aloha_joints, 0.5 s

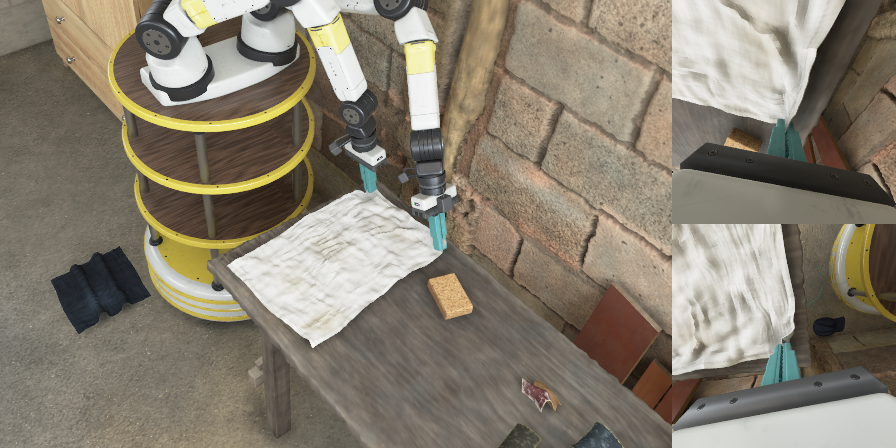R joints -39 57 -9 103 9 15 109, 541 164 26, 12 13 -98, -99 -9 -13, 2. L joints 22 65 27 80 -70 24 -132, 802 184 27, 43 -6 -90, -5 100 -9, 2. Camera 1624 -769 1379, -55 42 -73, 58 82 3
[0.380, 1.142, 0.469, 1.396, -1.218, 0.414, -2.296, 0.02, -0.681, 1.000, -0.159, 1.806, 0.165, 0.262, 1.909, 0.02]

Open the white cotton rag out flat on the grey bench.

[0.380, 1.142, 0.469, 1.398, -1.217, 0.414, -2.296, 0.27, -0.680, 1.000, -0.159, 1.805, 0.165, 0.264, 1.909, 0.27]
